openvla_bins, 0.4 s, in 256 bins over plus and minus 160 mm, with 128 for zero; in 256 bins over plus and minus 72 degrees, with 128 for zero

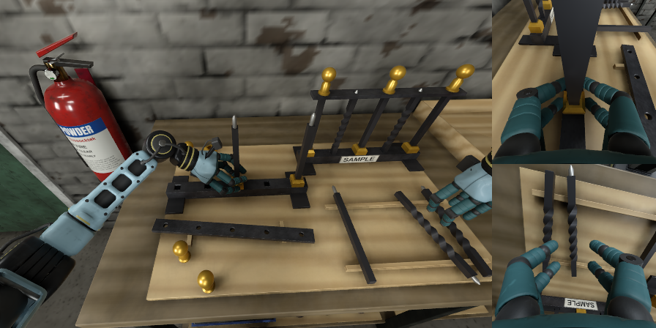R 456 105 494, 0 70 72, -97 17 -17, 44, tips 19 -30 131, 19 30 131, -19 30 131, -19 -30 131. L -19 38 612, 83 35 44, 7 72 -69, 10, tips 19 15 129, 19 -11 128, -19 -22 130, -19 23 131. Base. Head -3 46. Camera 547, 0 -69 -72

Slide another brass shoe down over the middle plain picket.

128 142 145 128 128 128 100 128 128 128 128 128 128 128 128 128 128 128 128 128 128 128 128 128 128 106 128 143 130 128 110 130 128 110 131 128 147 131 128 128 128 128 128
